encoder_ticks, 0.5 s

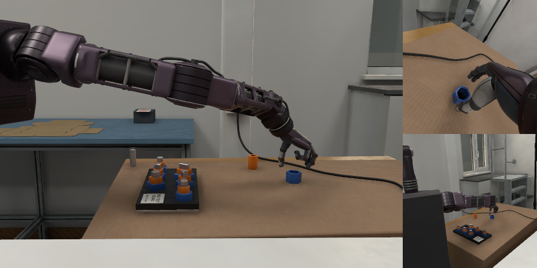R joints 52 73 -62 56 60 -45 63, 492 -626 55, 20 10 -97, 43 -90 0, 61, tips 13 3 105, 20 76 106, 5 76 105, -8 34 55, -18 33 50. Torso joints 703. Base. Camera -503 -774 321, 90 39 -19, 40 -92 1
2644,2874,1348,2687,2728,1532,2766,61,13,3,105,20,76,106,5,76,105,-8,34,55,-18,33,50,703,0,0,2048

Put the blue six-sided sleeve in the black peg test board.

2690,2832,1337,2620,2744,1503,2511,61,13,3,105,20,76,106,5,76,105,-9,34,55,-18,33,50,703,0,0,2048
